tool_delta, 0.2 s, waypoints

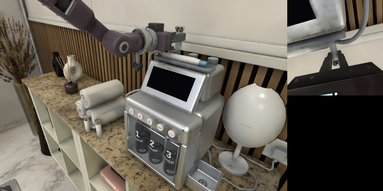R 121 89 600, 72 2 70, -70 0 72, 22. Camera 504, 1 47 88, 100 -2 0

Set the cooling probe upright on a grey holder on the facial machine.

R504499497500502500480
